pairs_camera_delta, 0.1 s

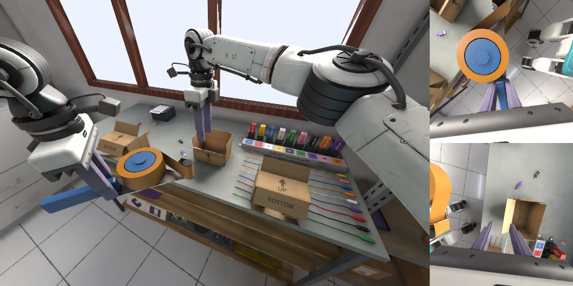R -37 -34 505, 0 79 61, 36 -57 74, 46. L -246 109 339, 3 78 63, 44 55 -71, 22. Base. Head -7 38. Camera 480, 0 -79 -61

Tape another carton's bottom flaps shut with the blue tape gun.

R: position x=+0 y=+0 z=+0 rotation rx=+0.1 ry=+0.0 rz=+0.0 | L: position x=+0 y=-1 z=-1 rotation rx=+0.4 ry=+0.2 rz=-0.3 grip=-22 | base forward=+0 left=+0 turn_left=+0.5
